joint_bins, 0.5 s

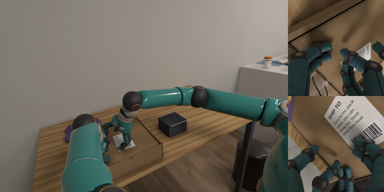R joints 125 30 -67 64 66 -83 -129, 702 38 918, 51 7 -86, -85 -16 -51, 66, tips 0 -42 146, 12 41 146, -12 40 146. L joints 133 58 -96 71 -59 59 -23, 690 101 904, 26 -41 -87, 46 -74 48, 16, tips 0 17 145, 12 -16 147, -12 -16 146. Torso joints 324. Base. Camera 248 439 1362, 52 -76 -39, -84 -53 -9

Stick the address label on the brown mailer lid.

130 128 129 129 129 125 129 144 128 128 128 128 129 128 128 128 128 128 128 128 128 128 128 128 48 128 128 128 128 128 128 128 129 128 128 128 128 128
